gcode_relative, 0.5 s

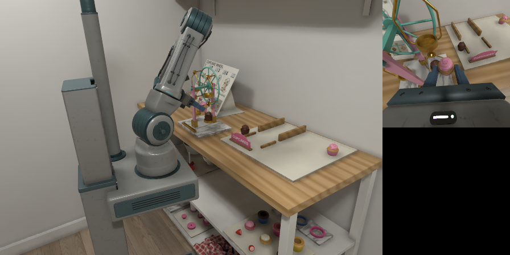R 360 321 1018, 81 -1 -58, -1 -100 0, 41. Base. Camera -108 -881 1464, 30 87 -39, 94 -35 -5

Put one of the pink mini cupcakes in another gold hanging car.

G91 G1 X-57.7 Y100.3 Z-0.1 A-0.1 B0.2 C4.4 S40.3
